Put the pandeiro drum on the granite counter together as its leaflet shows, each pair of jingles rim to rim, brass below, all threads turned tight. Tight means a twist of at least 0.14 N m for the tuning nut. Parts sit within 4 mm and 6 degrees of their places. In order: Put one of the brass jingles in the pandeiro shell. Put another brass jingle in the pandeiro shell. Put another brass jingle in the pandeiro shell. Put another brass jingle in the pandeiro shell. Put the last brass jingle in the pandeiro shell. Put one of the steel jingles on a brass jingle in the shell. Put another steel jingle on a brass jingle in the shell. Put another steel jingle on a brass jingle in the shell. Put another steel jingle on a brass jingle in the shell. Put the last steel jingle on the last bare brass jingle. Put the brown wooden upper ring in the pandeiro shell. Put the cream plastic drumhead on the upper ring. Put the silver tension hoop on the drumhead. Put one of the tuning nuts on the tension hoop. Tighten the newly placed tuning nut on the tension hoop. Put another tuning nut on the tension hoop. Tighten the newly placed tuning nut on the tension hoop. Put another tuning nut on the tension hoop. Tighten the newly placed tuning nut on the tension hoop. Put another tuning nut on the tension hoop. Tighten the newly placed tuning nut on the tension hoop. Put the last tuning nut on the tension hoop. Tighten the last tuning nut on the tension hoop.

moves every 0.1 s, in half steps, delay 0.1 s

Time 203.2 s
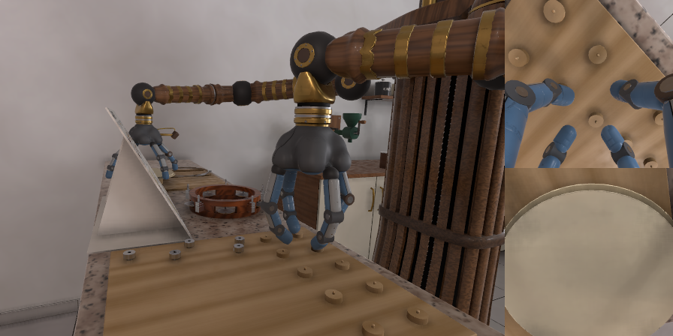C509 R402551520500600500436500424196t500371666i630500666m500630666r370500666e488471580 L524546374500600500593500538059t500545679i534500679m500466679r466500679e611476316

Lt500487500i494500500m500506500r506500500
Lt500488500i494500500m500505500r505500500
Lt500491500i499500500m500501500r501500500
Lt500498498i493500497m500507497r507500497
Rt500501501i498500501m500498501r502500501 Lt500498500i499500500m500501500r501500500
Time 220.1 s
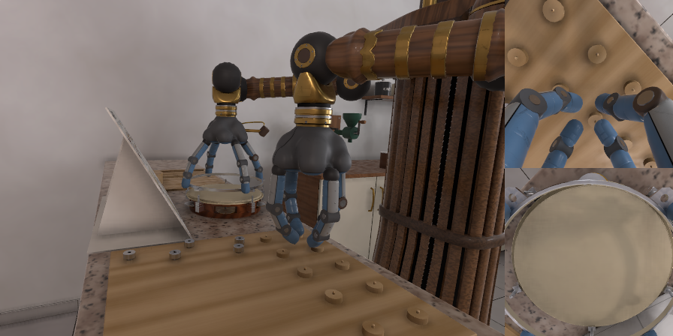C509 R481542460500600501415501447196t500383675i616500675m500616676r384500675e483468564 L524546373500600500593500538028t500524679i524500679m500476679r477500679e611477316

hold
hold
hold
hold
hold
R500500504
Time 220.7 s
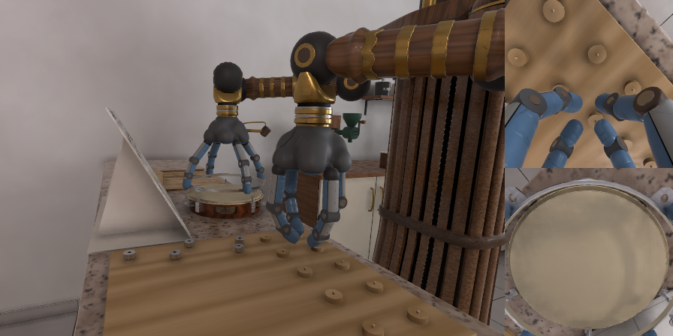C509 R482542459500600500415500447196t500383675i616500675m500616676r384500675e482468563 L524546373500600500593500538028t500524679i524500679m500476679r477500679e611477316

hold
R501498503
hold
hold
R502502501
R500506500
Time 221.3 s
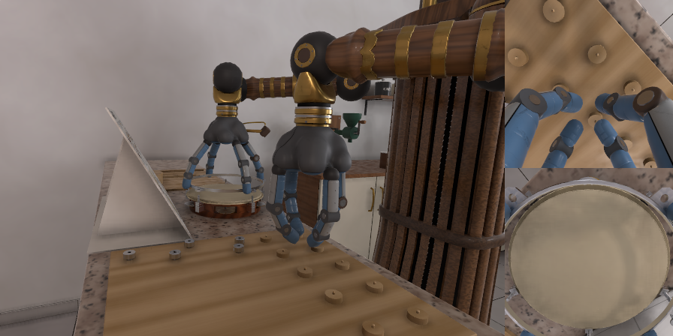C509 R482542459500600500415500447196t500383675i616500675m500616676r384500675e483468563 L524546373500600500593500538028t500524679i524500679m500476679r477500679e611477316

R500510500
R501510503
R501508503
R502508501
R502508501
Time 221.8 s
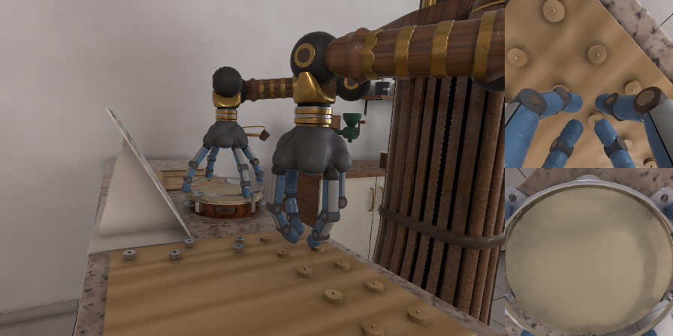C509 R481545459500600500415500447196t500383675i616500675m500616676r384500675e483470563 L524546373500600500593500538028t500524679i524500679m500476679r477500679e611477316

R502506501
R501506503
R501506503
R502506501t500511504i484499506m500484505r518502506
R504504502
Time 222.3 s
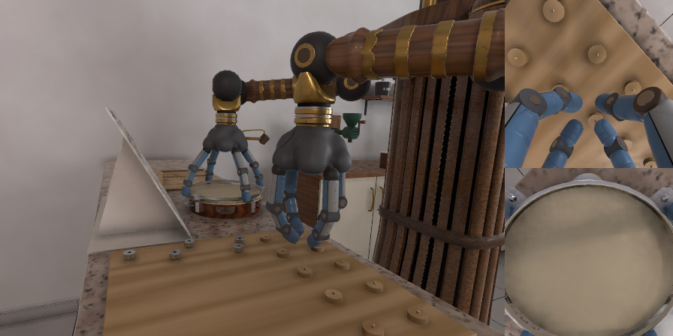C509 R481548459500600500415500447196t500383675i616500675m500616676r384500675e483472563 L524546373500600500593500538028t500524679i524500679m500476679r477500679e611477316

R501504503
R501504503
R502504501
R502504501
hold
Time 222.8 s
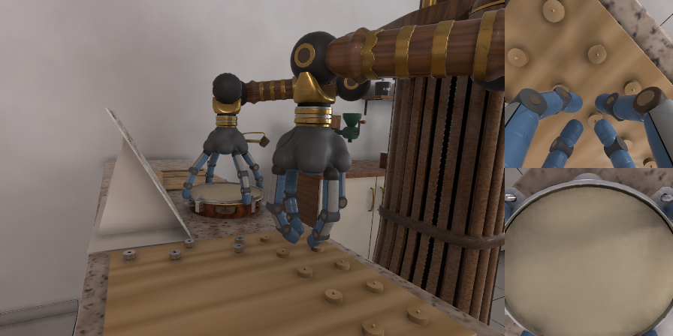C509 R481549459500600500415500447196t500384675i617500675m501616676r384500675e483473563 L524546373500600500593500538028t500524679i524500679m500476679r477500679e611477316

hold
R501500503t500508503i487500505m499488504r513501505 L502486501
Rt500503501i496500502m500496502r504500502 L499474502500496500500
R501496503t500499500i501500500m500501500r499500500 L484466502500488500500
R502492501t500498499i501500499m500501499r499500499 L462464501500484500500e461478509
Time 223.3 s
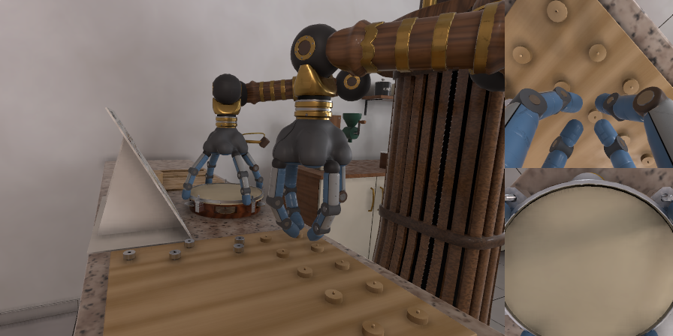C509 R481550459500600500415500447196t500383675i618500675m501617675r383500675e483473563 L523542374500600500592500540028t500524679i524500679m500476679r477500679e611475316

R502486501t500498499i502500499m500501499r498500499 L436476501500482500500e440484518
R501480503t500498498i502500498m500502498r498500498 L414488502500480500500e423492526
R502476512t500495496i506500496m500506496r494500496 L405496502500480500500e419498530
R502472525500498500500t500489492i511500492m499511492r489500492 L403498502499480502500e419498535
R505482544500488500500t500485488i516500490m499517490r483500490 L405504502498482504500e420502539
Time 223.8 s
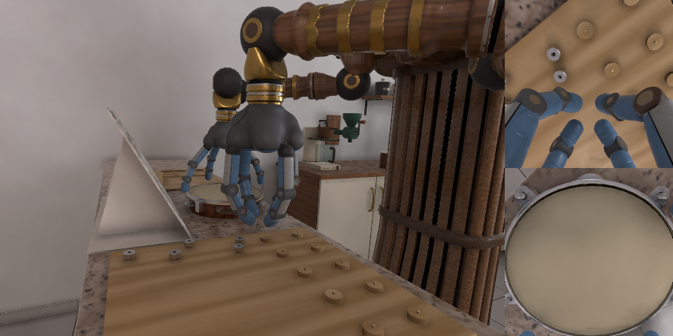C509 R481545461500600500416500447196t500378671i622500672m501620672r379500672e483470564 L502538373501600501583499556028t500524679i524500679m500476679r477500679e595472321

R507494560500476500500t500486489i515500491m499516491r484500491 L405510502498482504500e423506543
R508500567498468499500t500492493m500511494r490500494 L410520502499480502500e429510543
R505500568500464500500r496500497 L416524503499480502500e433510545
R505502568500464500500 L428524501498482504500
R506500566501466498500 L444520499498482504500
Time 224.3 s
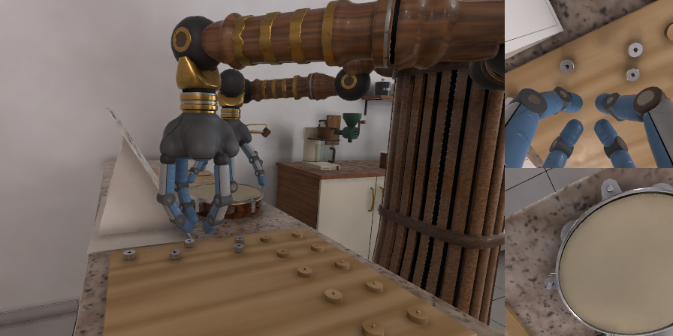C509 R483544478499600500433499425196t500363659i638500662m500638662r363500662e488468580 L476542374501600501571499571028t500524679i524500679m500476679r477500679e574473333

R507500564503466499500e527494553 L463516499498482504500
R507500564502464501500e529488550 L477508499498486504500
R507500564500464500500e533490554 L490504498499492502500
R509500565501464498500
R507500564503464499500
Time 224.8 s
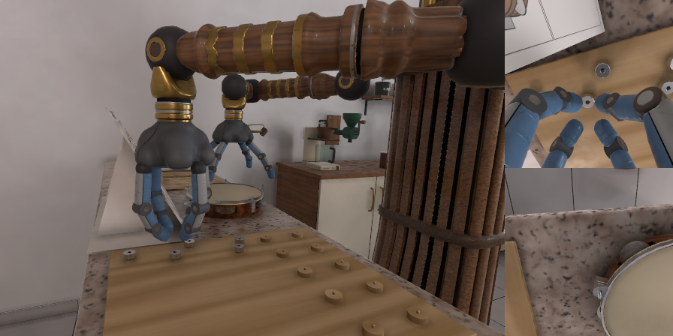C509 R484544496500600499463499407196t500363659i638500662m500638662r362500662e498466598 L468546374500600501561499579028t500524679i524500679m500476679r477500679e567474339

R507500564502466501500
R506500566500468500500
R507502564500472500500
R504506550502486501500
R505512535e520500520
